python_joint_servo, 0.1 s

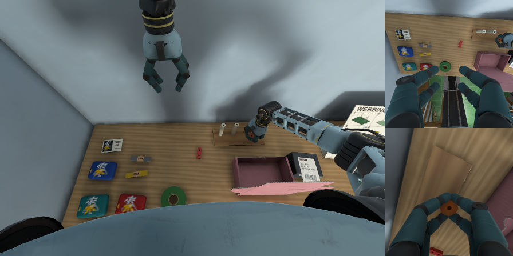R joints 39 48 -69 71 -116 61 2, 458 -345 879, 0 0 -100, -93 -37 0, 0, tips 21 -3 130, 19 9 132, -19 7 128, -19 -7 130. L joints 135 9 -129 87 -35 76 -40, 442 30 1296, -12 0 -99, -3 -100 0, 36, tips 18 26 131, 19 -26 131, -19 -26 131, -19 26 131. Torso joints 921. Base. Camera 121 -7 1604, 49 -4 -87, -9 -100 0
right.servo_j([0.672, 0.838, -1.208, 1.231, -2.031, 1.065, 0.028])
right.gripper.move(0.000)
right.move_thumb(0.021, -0.003, 0.130)
right.move_index(0.019, 0.009, 0.132)
right.move_middle(-0.019, 0.007, 0.128)
right.move_ring(-0.019, -0.007, 0.130)
left.servo_j([2.362, 0.157, -2.244, 1.521, -0.612, 1.325, -0.691])
left.gripper.move(0.036)
left.move_thumb(0.018, 0.026, 0.131)
left.move_index(0.019, -0.026, 0.131)
left.move_middle(-0.019, -0.026, 0.131)
left.move_ring(-0.019, 0.026, 0.131)
torso.move(0.921)
base.move(0.000, 0.000, 0.000)

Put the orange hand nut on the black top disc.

right.servo_j([0.665, 0.958, -1.214, 1.345, -1.990, 1.065, -0.182])
right.move_thumb(0.019, 0.011, 0.122)
right.move_index(0.019, -0.019, 0.116)
right.move_middle(-0.019, -0.008, 0.119)
right.move_ring(-0.019, 0.016, 0.117)
left.move_middle(-0.019, -0.027, 0.131)
left.move_ring(-0.019, 0.027, 0.131)
